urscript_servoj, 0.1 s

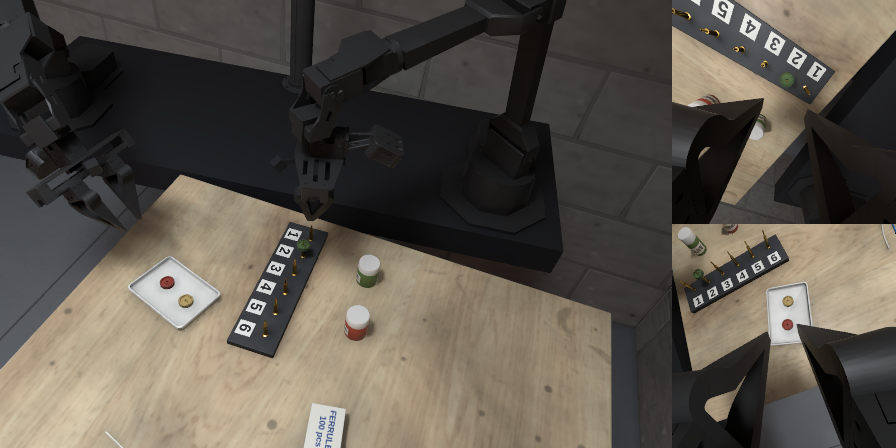R joints 37 19 89 31 45 129, 442 -83 126, 17 59 -79, 95 -30 -2, 27. L joints 47 12 90 0 79 148, 341 167 130, 0 0 -100, -98 -19 0, 40. Camera 900 281 680, -69 -10 -72, -22 97 8
servoj([0.6539, 0.3242, 1.5456, 0.5431, 0.7926, 2.2428]) # right
rq_move(152) # right
servoj([0.8232, 0.2020, 1.5641, 0.0001, 1.3709, 2.5810]) # left
rq_move(100) # left

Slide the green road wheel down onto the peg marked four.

servoj([0.8443, 0.2693, 1.5477, -0.0263, 1.3638, 2.5784]) # left
